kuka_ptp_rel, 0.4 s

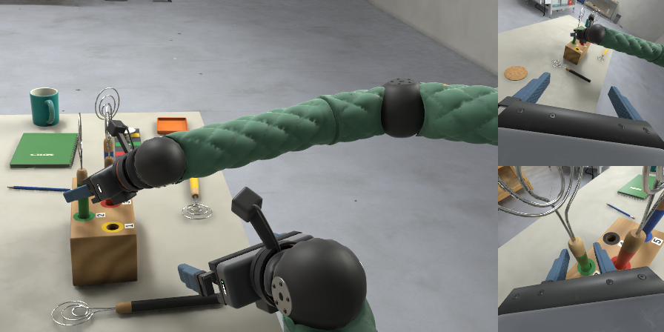R joints 82 -2 -92 65 -154 58 76, 1014 297 160, 85 17 -50, 19 -98 0, 46. L joints -8 41 43 144 -103 77 5, 517 458 304, 83 -40 -40, -38 -92 13, 110. Torso joints 639. Camera 82 1008 750, 55 -72 -42, -78 -62 5

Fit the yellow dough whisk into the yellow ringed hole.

R: PTP_REL {A1 0.04, A2 2.72, A3 0.25, A4 7.75, A5 -1.22, A6 4.63, A7 2.25}
